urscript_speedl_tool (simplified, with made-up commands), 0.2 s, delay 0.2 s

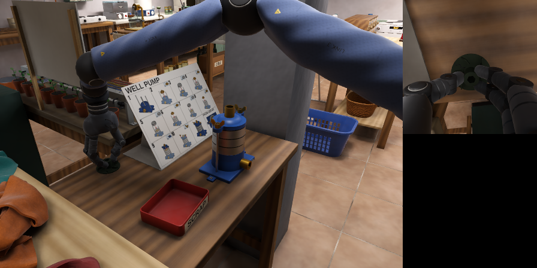R -324 521 829, 0 100 0, -73 0 -69, 16, tips 0 -20 176, 15 17 177, -15 19 178. Base. Camera 554, 0 46 89, 100 1 0

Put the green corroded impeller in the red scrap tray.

speedl(in_tool([-0.003, 0.003, -0.059, 0.00, 0.00, 0.00]), a=5)
rq_move(254)
set_thumb([0.000, 0.000, 0.000])
set_index([0.000, 0.000, 0.000])
set_middle([0.000, 0.000, 0.000])
set_base([0.000, 0.000, 0.00])
